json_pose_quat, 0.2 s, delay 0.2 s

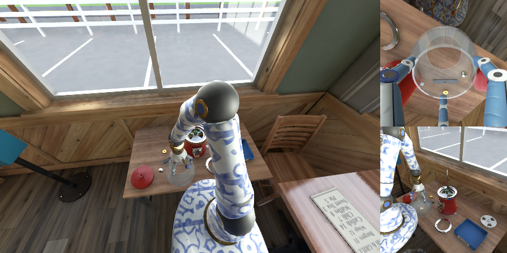R 358 164 171, -1 1 -100, 4 100 1, 115, tips 0 -66 148, 59 33 147, -54 30 147. Base. Head -7 49. Camera 18 142 882, 66 -8 -75, -12 -99 0
{"arm": {"position": [0.358, 0.164, 0.171], "rotation": [0.004, -0.020, -1.000, -0.005], "gripper": 0.115, "thumb": [0.000, -0.066, 0.148], "index": [0.059, 0.033, 0.147], "middle": [-0.054, 0.030, 0.147]}, "base": [0.000, 0.000, 0.000], "head": [-0.121, 0.849]}

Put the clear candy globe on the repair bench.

{"arm": {"position": [0.357, 0.164, 0.164], "gripper": 0.100, "thumb": [-0.001, -0.041, 0.148], "index": [0.016, 0.012, 0.143], "middle": [-0.014, 0.014, 0.141]}}
